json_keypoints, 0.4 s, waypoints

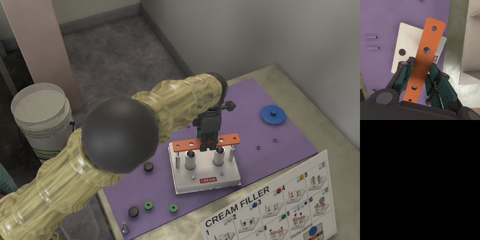R 646 -409 178, 0 0 -100, -70 -72 0, 36. Base. Camera 27 -761 1132, 51 38 -77, 59 -81 0
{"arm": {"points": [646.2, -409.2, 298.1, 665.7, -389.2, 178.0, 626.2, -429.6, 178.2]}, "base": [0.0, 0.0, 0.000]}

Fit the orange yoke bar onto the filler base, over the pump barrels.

{"arm": {"points": [646.0, -408.7, 293.6, 662.2, -392.1, 173.5, 629.5, -425.5, 173.6]}}
